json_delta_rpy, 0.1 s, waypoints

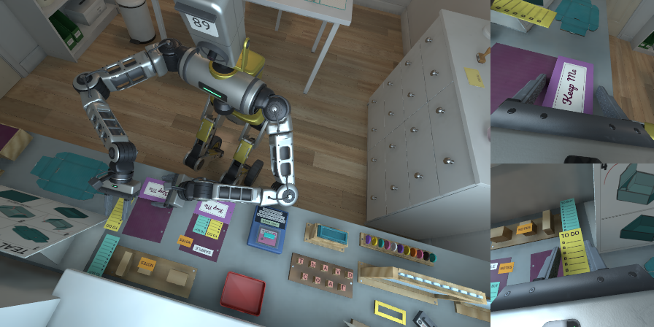R 598 -49 91, 72 21 -66, 29 -96 0, 46. L 453 -14 16, 27 -79 -55, -95 -32 -1, 96. Base. Camera 567 335 852, -41 -15 -90, -50 86 9

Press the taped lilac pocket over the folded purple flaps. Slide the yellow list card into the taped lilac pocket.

{"right": {"position": {"x": 0.1, "y": 0.1, "z": 0.0}, "grip": 0.40}, "left": {"position": {"x": 0.0, "y": 0.1, "z": 7.7}, "rotation": {"roll": 0.4, "pitch": 0.5, "yaw": 0.0}}}
